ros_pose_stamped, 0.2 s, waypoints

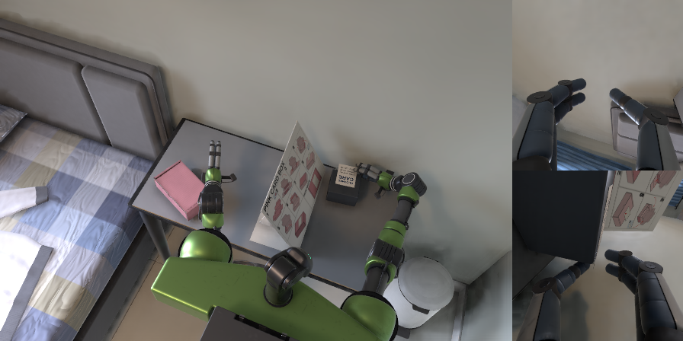R 796 -80 89, 15 98 -12, -26 16 95, 21, tips 0 -20 145, 12 19 146, -12 19 146. L 560 438 266, 89 33 32, 25 23 -94, 34, tips 0 26 145, 12 -25 147, -12 -25 146. Base. Camera -308 -77 1633, 51 20 -84, 39 -92 1
right_pose: {position: {x: 0.7964, y: -0.0800, z: 0.0891}, orientation: {x: -0.048, y: 0.747, z: 0.648, w: 0.142}}
right_gripper: {position: 0.0211}
right_thumb: {thumb_x: 0.0000, thumb_y: -0.0196, thumb_z: 0.1453}
right_index: {index_x: 0.0115, index_y: 0.0187, index_z: 0.1465}
right_middle: {middle_x: -0.0115, middle_y: 0.0185, middle_z: 0.1464}
left_pose: {position: {x: 0.5602, y: 0.4375, z: 0.2663}, orientation: {x: -0.457, y: 0.363, z: -0.417, w: 0.697}}
left_gripper: {position: 0.0341}
left_thumb: {thumb_x: 0.0000, thumb_y: 0.0262, thumb_z: 0.1453}
left_index: {index_x: 0.0115, index_y: -0.0247, index_z: 0.1467}
left_middle: {middle_x: -0.0115, middle_y: -0.0252, middle_z: 0.1465}
base: {forward: 0.0000, left: 0.0000, turn_left: 0.000}

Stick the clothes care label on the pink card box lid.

right_pose: {position: {x: 0.7947, y: -0.0655, z: 0.0891}, orientation: {x: -0.048, y: 0.747, z: 0.648, w: 0.143}}
right_gripper: {position: 0.0223}
right_thumb: {thumb_x: 0.0000, thumb_y: -0.0191, thumb_z: 0.1454}
right_index: {index_x: 0.0115, index_y: 0.0196, index_z: 0.1467}
right_middle: {middle_x: -0.0115, middle_y: 0.0192, middle_z: 0.1466}
left_pose: {position: {x: 0.5603, y: 0.4371, z: 0.2659}, orientation: {x: -0.457, y: 0.363, z: -0.417, w: 0.697}}
left_gripper: {position: 0.0339}
left_thumb: {thumb_x: 0.0000, thumb_y: 0.0259, thumb_z: 0.1453}
left_index: {index_x: 0.0115, index_y: -0.0248, index_z: 0.1466}
left_middle: {middle_x: -0.0115, middle_y: -0.0256, middle_z: 0.1464}
base: {forward: 0.0000, left: -0.0004, turn_left: 0.000}
